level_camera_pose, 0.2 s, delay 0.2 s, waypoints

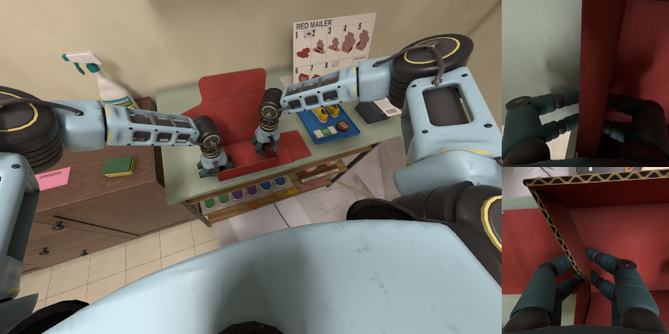R 71 549 387, 0 100 0, -97 0 -26, 0, tips 18 -5 130, 19 8 131, -19 8 129, -19 -5 129. L -109 568 292, -1 100 -1, 94 1 34, 5, tips 19 11 107, 19 -10 106, -19 -11 106, -19 10 106. Base. Head -17 61. Camera 571, 3 87 48, 100 -3 0
R518637347500600500403500474000t500500500i500500500m500500500r500500500 L473642323499600499594501534005t500500500i500500500m500500500r500500500 B500500500 E500500

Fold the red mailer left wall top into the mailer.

R517638347501600500404501473001t502521488i499468477m499471480r499529480 L472642323499600499594501534000t500496497i500505496m500507496r500494495 B500500499 E501500
